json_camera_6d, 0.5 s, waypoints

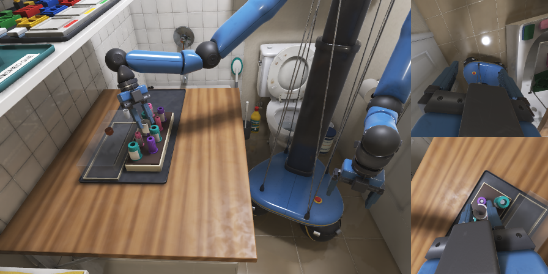R -211 -50 859, 35 90 27, -78 44 -45, 33. L 426 177 728, 4 75 66, -89 -27 37, 94. Camera 683, -4 -75 -66
{"right": {"position": [-0.211, -0.050, 0.859], "rotation": [0.521, 0.053, -0.852, -0.780, 0.435, -0.450], "gripper": 0.033}, "left": {"position": [0.426, 0.177, 0.728], "rotation": [-0.456, 0.599, -0.658, -0.889, -0.272, 0.368], "gripper": 0.094}}

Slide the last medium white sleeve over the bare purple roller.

{"right": {"position": [-0.200, -0.031, 0.848], "rotation": [0.621, -0.013, -0.784, -0.671, 0.509, -0.540], "gripper": 0.030}, "left": {"position": [0.427, 0.177, 0.728], "rotation": [-0.455, 0.600, -0.658, -0.890, -0.271, 0.367], "gripper": 0.094}}
